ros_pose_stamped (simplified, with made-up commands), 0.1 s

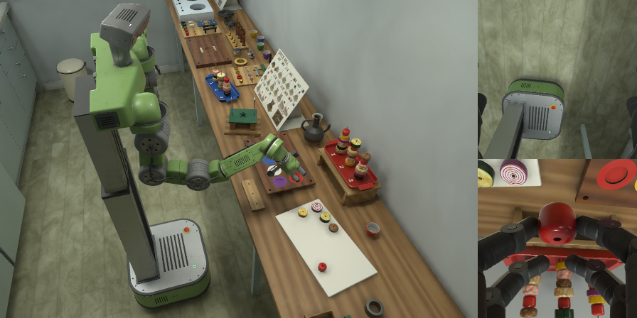R 627 -270 1049, 57 8 -82, -16 99 -1, 27, tips 19 -21 146, 18 22 146, -18 14 145, -18 -15 144. L 95 750 1008, 0 0 -100, 100 10 0, 126, tips 18 74 147, 18 -74 147, -18 -74 147, -18 74 147. Base. Camera 112 -1164 2141, 19 68 -71, 96 -28 0
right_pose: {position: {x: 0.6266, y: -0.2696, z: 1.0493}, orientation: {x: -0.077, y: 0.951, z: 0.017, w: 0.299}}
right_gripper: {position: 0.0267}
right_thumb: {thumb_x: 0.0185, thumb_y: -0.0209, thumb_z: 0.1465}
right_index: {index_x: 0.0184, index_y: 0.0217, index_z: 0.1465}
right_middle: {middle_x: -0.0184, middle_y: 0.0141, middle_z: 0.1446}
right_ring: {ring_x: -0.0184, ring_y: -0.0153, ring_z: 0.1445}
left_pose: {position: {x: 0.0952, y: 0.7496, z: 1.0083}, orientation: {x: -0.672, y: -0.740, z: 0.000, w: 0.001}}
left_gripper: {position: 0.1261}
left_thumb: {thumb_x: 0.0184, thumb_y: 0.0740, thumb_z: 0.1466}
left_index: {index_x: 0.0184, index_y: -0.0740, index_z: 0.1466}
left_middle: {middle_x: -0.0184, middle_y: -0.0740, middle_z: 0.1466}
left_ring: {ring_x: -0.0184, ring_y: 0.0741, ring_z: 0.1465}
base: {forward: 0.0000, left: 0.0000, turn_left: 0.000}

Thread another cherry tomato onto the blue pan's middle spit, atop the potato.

right_pose: {position: {x: 0.6144, y: -0.2125, z: 1.0829}, orientation: {x: -0.077, y: 0.950, z: 0.022, w: 0.300}}
right_gripper: {position: 0.0118}
right_thumb: {thumb_x: 0.0185, thumb_y: -0.0161, thumb_z: 0.1446}
right_index: {index_x: 0.0184, index_y: 0.0155, index_z: 0.1451}
right_middle: {middle_x: -0.0184, middle_y: 0.0138, middle_z: 0.1445}
right_ring: {ring_x: -0.0184, ring_y: -0.0152, ring_z: 0.1443}
left_pose: {position: {x: 0.0950, y: 0.7500, z: 1.0080}, orientation: {x: -0.672, y: -0.740, z: 0.000, w: 0.000}}
